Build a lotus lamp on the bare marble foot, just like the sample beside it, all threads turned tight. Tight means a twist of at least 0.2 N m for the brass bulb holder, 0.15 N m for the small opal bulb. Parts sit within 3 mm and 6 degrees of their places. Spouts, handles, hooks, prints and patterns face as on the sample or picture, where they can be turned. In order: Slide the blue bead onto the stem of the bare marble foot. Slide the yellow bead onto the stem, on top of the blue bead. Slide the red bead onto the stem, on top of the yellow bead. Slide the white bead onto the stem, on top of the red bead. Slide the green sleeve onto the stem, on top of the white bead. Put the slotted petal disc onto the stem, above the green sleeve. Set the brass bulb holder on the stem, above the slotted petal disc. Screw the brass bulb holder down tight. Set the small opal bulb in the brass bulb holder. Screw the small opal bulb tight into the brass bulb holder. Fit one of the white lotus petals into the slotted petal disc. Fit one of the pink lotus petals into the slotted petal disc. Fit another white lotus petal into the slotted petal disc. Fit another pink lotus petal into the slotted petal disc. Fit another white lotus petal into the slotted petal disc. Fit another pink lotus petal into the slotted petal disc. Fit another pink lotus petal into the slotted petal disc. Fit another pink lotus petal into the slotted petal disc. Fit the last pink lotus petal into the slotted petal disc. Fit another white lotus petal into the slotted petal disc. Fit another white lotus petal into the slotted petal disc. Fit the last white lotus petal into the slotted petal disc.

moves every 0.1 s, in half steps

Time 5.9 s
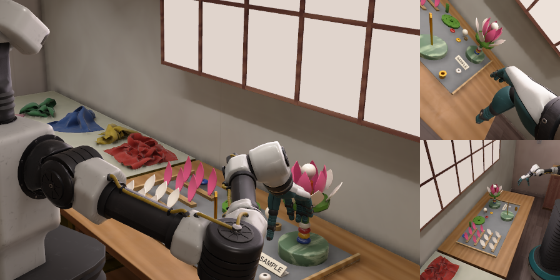C519 R543659565500600500557500582096t515488623i521606624m504606625r487607622l472604602e508621468

R497498504
Rm500498500
Ri498500500m500481499r500489501l500498501
Ri496500500m500456485r500458494l502476507
Ri495500500m502444462r502436467l506446496
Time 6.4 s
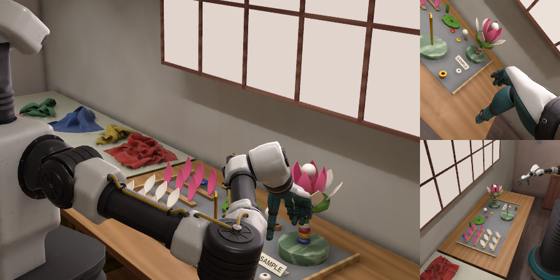C519 R543659565500600500557500582087t515488623i518605624m504574619r487580621l473591608e508621468

Rm502457456r503447447l507438468
Ri498500500m502480467r502475452l504460454
Rm501495486
Rm500498493l501500485
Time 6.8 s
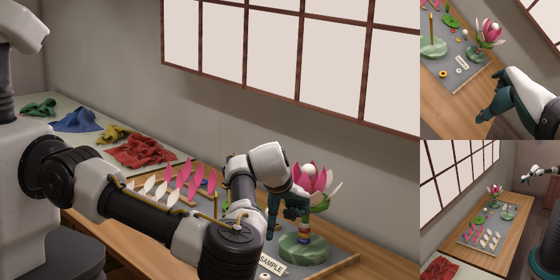C519 R543659565500600500557500582072t515488623i516605624m506543579r490540568l478539564e508621468

Rt500501500i499499500m500500495r500500498l501500494
R506488501t500511501i499489501l501500496
R516476499500504500500t500512501e505502505
R535456495500506498500t500515501i500485501e504514511
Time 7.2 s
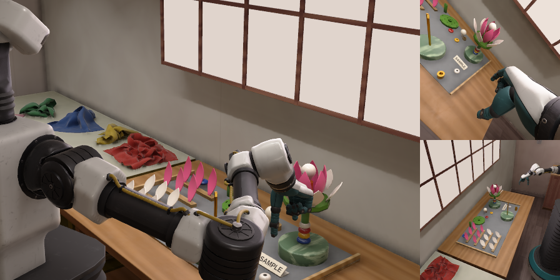C519 R545656565500600500558500581056t515498624i515595625m506543574r490540567l479539560e508620468

R554438492502508498500t500513500i500488500
R567420486502510498500t500507501i501493501r500500499
R572416483502512498500t501521499i502480499m500500498r500500497l500500498
R572414481504512499500t500508500i500493500m501500500r500500499l500500499
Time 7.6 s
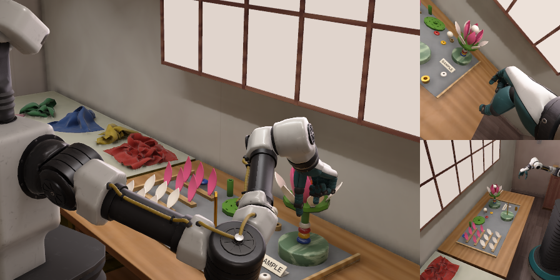C519 R559641562501600502563498577031t516515625i516578626m506544573r490540565l479539559e510626474

R574410479506510499500t501520497i501481497m500500498r500501498l500500498
R572408477506510499500t499492500i499509500m500500501r500500501l500500501
R571410475507510497500
R569412475509510497500r500500502
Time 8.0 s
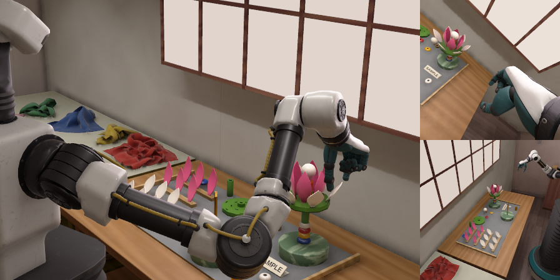C519 R573624557502600507568494573035t515513624i515581625m506543574r490540565l478539559e514630489

R567414474509510497500m500500501
R554428478507508497500
R537446484505506497500
R520466489502504498500
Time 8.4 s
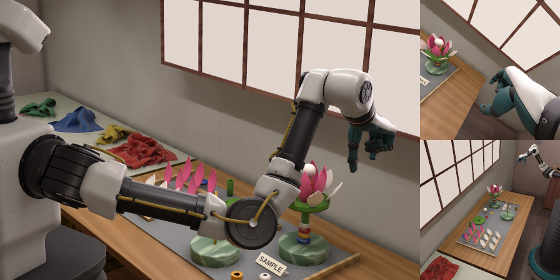C519 R584612553503599511572490569039t515510624i515584625m506543574r490540566l478539559e518625503

R507482493
hold
hold
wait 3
R496494499
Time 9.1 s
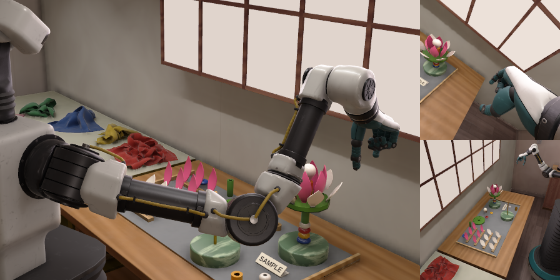C519 R584611553503599511572490569039t515510624i515584625m506543574r490540566l478539559e518624505

R494492499
hold
hold
R496494499
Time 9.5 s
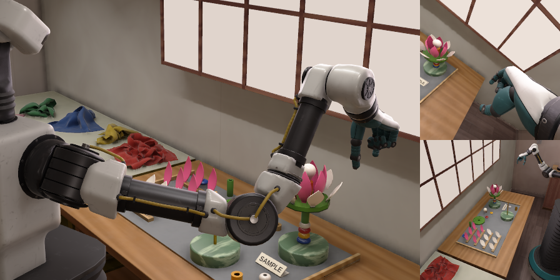C519 R584611553503599511572490569039t515510624i515584625m506543574r490540566l478539559e518624505

hold
hold
B502502503
B507507509
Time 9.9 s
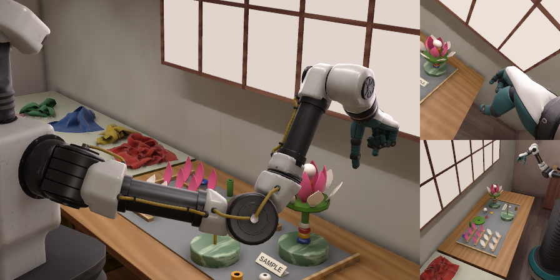C519 R584611554503599512572490569039t515510624i515584625m506543574r490540566l478539559e518623506

B514512516
B520518524
B526524531
B531529538
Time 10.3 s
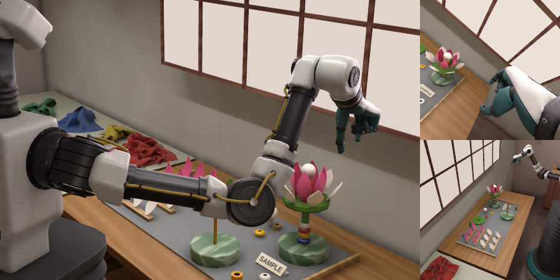C519 R579610581502599512566490574039t515510624i515584625m506543574r490540566l478539559e518624525

B535533543
B538537548
B541540552
B544542555
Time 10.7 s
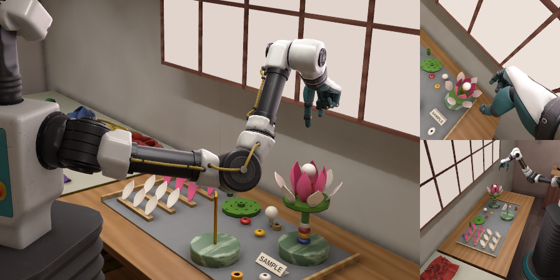C519 R566610631500599512554490583039t515510624i515584625m506543574r490540566l478539559e513624564

B546544557
B547546559
B547546559
B546546559
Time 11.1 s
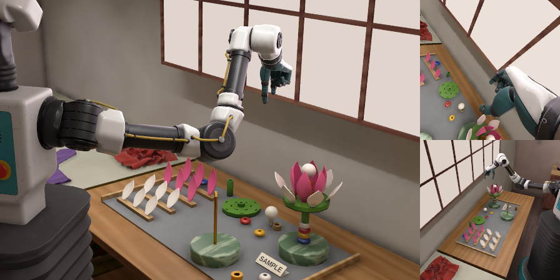C519 R540611687498599511539490592039t515510624i515584625m506543574r490540566l478539559e500624611

B545544557
B543541554
B540539550
B537536546
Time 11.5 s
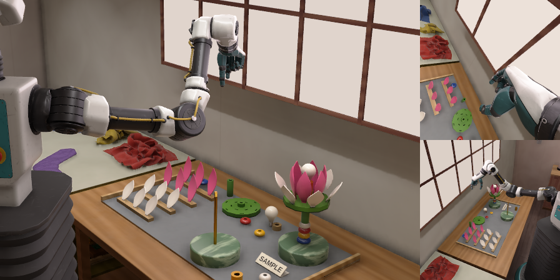C519 R509611732496599511524490597039t515510624i515584625m506543574r490540566l478539559e481623651

B532531540
B528525534
R501496492502500500500 B523521528
R501498494 B516515521
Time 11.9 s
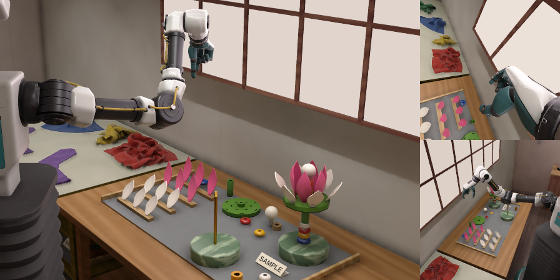C519 R486611757495599511515490598039t515510624i515584625m506543574r490540566l478539559e465623676

B510510514
B505504506
hold
hold
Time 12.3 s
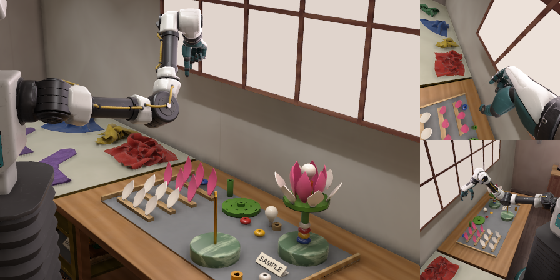C519 R482611760495599511513490599039t515510624i515584625m506543574r490540566l478539559e461623681

hold
hold
hold
hold
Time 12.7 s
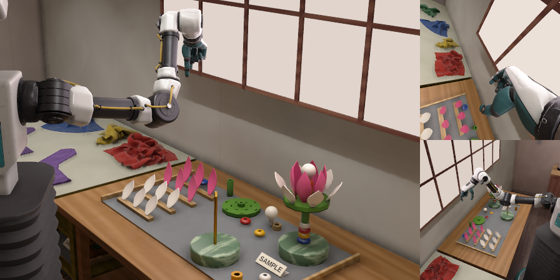C519 R482611761495599511513490599039t515510624i515584625m506543574r490540566l478539559e461624682

hold
hold
hold
R496502497
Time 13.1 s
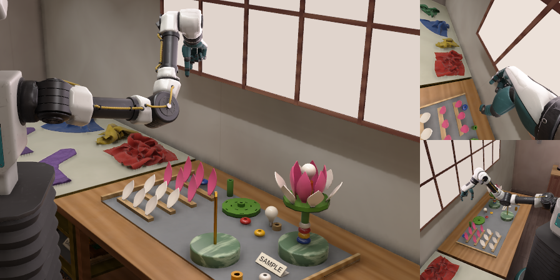C519 R482611760495599511513490599039t515510624i515584625m506543574r490540566l478539559e461624681

R496512499e502514498
R496524499e502528500
R496536497e504542503
R498544498e506548499
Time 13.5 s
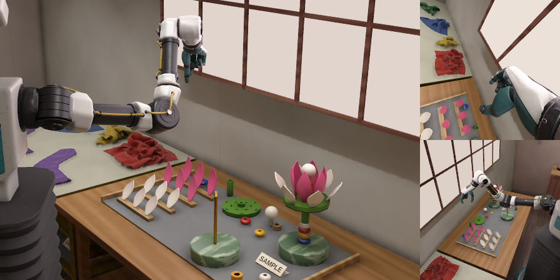C519 R482617761495599511513490599039t515510624i515584625m506543574r490540566l478539559e461629681

R498554498500500500500e509552491
R498556498e512552488
R496552497e512550490
R496546497e509548493
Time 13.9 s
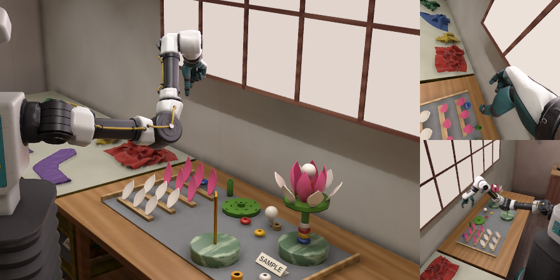C519 R482629761495599511513490599039t515510624i515584625m506543574r490540566l478539559e463639680

R496544497500500500500e509546495
R498542498e509544495
R498544498e511544494
R498544498e511544492
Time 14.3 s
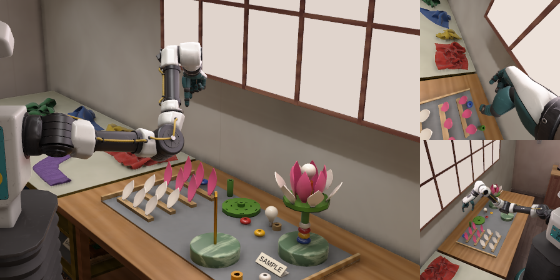C519 R482638761495599511513490599039t515510624i515584625m506543574r490540566l478539559e465649679

R498544498e513544492
R496544497e511542492
R496546497e514542488
R496544497e514542490
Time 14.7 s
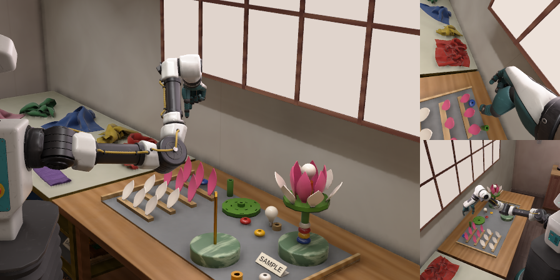C519 R482648761495599510513490599039t515510624i515584625m506543574r490540566l478539559e467658677

R498542498e516540486
R499542496e517536484
R499542496e517534480
R499540496e517532482
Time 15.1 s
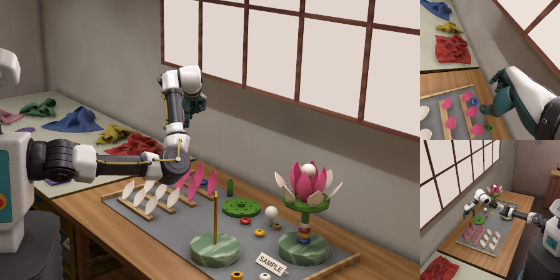C519 R482657761495599511513490599039t515510624i515584625m506543574r490540566l478539559e470665674

R497532495e514532490
R497520495e509528497
R497506495e507516497
R499496496502500500500e503502494
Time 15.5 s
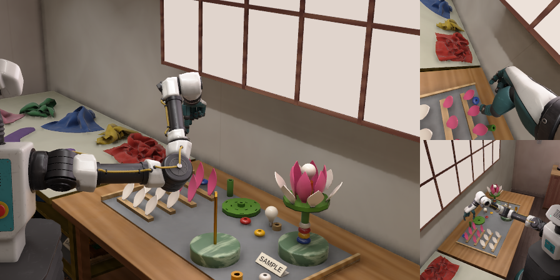C519 R482661761495599511513490599039t515510624i515584625m506543574r490540566l478539559e472670673

hold
hold
hold
hold
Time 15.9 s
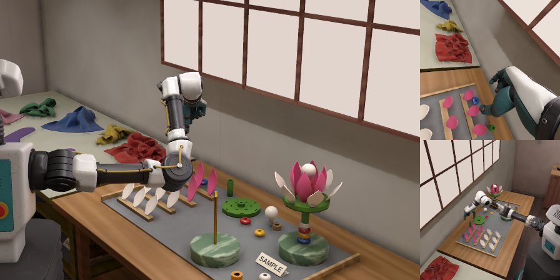C519 R482661760495599511513489599039t515510624i515584625m506543574r490540566l478539559e473670672

R503512507500498502500
R512526514497498506500
R526548526496496510500
R534566538498496514500
